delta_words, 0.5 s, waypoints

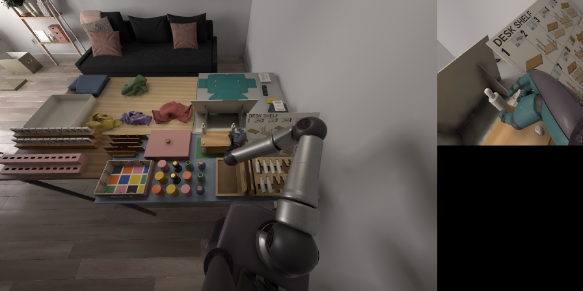R 100 711 553, -32 41 86, 94 0 35, 18, tips 15 23 124, 15 70 125, 7 44 74, -10 40 66, -21 39 60. Camera 868, 0 84 53, 100 0 0

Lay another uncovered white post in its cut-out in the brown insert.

R left 8 down 10 away 20 tipaway 0 open 4t500497500i500503500m500500500r500500500l500500500
